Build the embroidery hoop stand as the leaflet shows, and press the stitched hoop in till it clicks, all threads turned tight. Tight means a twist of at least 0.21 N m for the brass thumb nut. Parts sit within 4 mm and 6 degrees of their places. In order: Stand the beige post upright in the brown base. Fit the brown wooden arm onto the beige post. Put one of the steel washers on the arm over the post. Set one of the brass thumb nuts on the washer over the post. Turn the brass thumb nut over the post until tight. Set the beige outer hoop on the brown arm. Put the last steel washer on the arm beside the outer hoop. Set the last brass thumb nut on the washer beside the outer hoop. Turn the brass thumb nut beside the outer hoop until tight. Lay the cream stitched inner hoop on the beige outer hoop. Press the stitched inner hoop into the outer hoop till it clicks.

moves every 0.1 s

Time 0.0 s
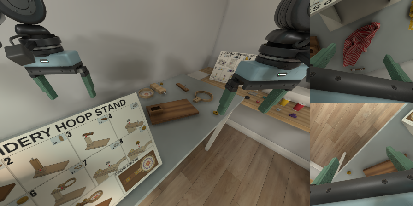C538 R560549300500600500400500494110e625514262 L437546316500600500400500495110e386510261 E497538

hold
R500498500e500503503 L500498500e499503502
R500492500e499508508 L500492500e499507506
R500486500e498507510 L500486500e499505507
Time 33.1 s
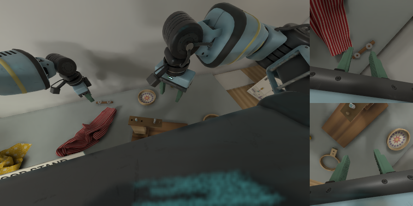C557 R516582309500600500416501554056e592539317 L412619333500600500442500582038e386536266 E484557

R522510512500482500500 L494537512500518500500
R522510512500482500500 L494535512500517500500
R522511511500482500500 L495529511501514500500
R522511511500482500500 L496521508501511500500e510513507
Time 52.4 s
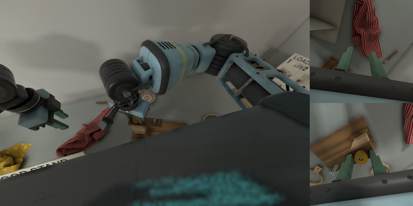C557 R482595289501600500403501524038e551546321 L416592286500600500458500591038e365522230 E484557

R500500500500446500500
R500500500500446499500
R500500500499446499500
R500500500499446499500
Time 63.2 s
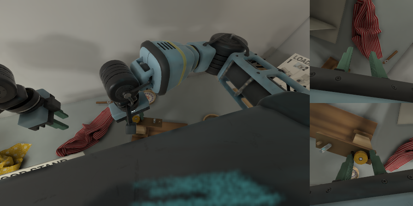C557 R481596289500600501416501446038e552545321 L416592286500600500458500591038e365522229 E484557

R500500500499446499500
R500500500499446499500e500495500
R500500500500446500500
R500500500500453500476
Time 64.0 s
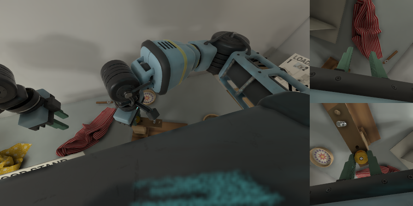C557 R482596289500600500458500409027e552544321 L416592286500600500458500591038e365522230 E484557

R500500500501554501500
R500500500501555501500
R500500500501555501500
R500500500501555501500e499499500
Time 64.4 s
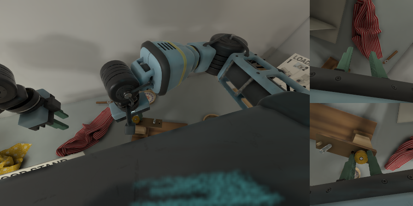C557 R482596289500600501405500468027e552546321 L416592286500600500458500591038e365522230 E484557

R500500501500555501500
R500500501500555501500
R499500500501555500500
R499500500501554500500
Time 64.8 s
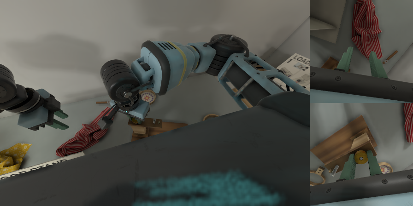C557 R482596289501600500412501548027e551546321 L416592286500600500458500591038e365522229 E484557

R500500500501554501500
R500500500501555501500
R499500500501555501500
R499500501501554501500
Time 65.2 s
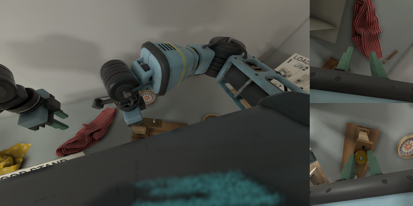C557 R482596289501600499474501597027e551548320 L416592286500600500458500591038e365522229 E484557

R499500501501554501500
R500500500501555501500
R500500500501555501500
R500500500501554500500e500500500
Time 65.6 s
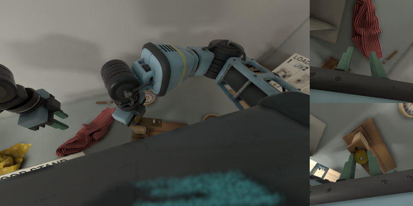C557 R482596289500600499553501585027e552549320 L416592286500600500458500591038e365522229 E484557

R500500501501554500500
R500500501501555500500
R500500500501555500500
R500500500501551500500
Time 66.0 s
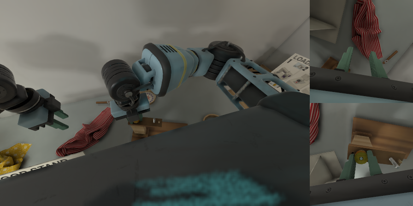C557 R482596289500600499598501520027e552550320 L416592286500600500458500591038e365522230 E484557

R500500500501532500500
hold
hold
hold
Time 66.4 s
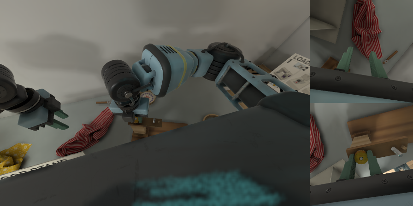C557 R482596289499600500600501492027e552551320 L416592286500600500458500591038e365522230 E484557

R500500500500478500511
R500500500500456499500
R500500500500448499500
R500500500500447500500
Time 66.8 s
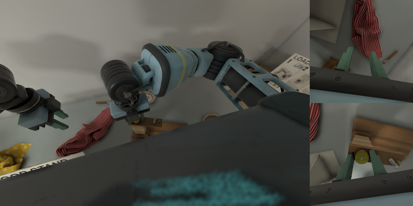C557 R482596289500600500590500543038e551550320 L416592286500600500458500591038e365522229 E484557

R500500500500447500500
R500500500500447500500
R500500500500447499500
R500500500500448499500e500493501
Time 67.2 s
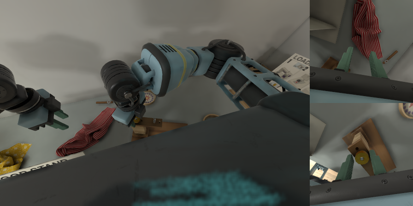C557 R482596289500600500533500594038e551549320 L416592286500600500458500591038e365522229 E484557

R500500500499447499500
R500500500499447499500
R500500500499447500500
R500500500500447500500
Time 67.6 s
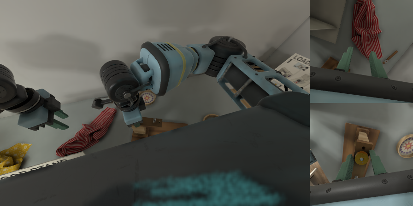C557 R481596289501600500456500590038e551547321 L416592286500600500458500591038e365522229 E484557

R500500501500447500500
R500500500500447499500
R500500500499447499500
R500500500499447499500
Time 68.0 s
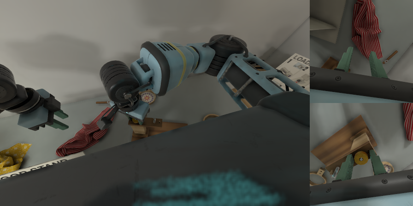C557 R481596289500600500405500532038e551546321 L416592286500600500458500591038e365522229 E484557

R500500501500447499500
R500500500500447500500
R500500500499447500500
R500500500499447499500e501494500
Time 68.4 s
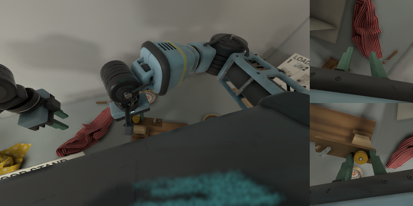C557 R482596289500600501411500455038e552545321 L416592286500600500458500591038e365522229 E484557

R500500500500447499500
R500500500500454500476
R500501500500491500500
R500500500500531500500
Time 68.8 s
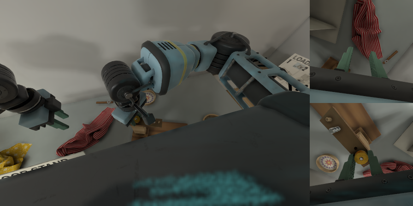C557 R481597289500600501445500416029e552544321 L416592286500600500458500591038e365522230 E484557

R500500500501549500500
R500500500501553500500
R500500500501553501500
R500500500501554501500
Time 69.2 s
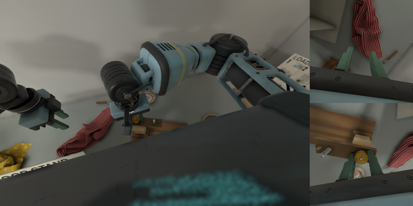C557 R482597289501600501403501477029e552546321 L416592286500600500458500591038e365522230 E484557

R500500500500553501500
R500500500500553501500
R499500500500553501500
R499500500501553501500e501499501
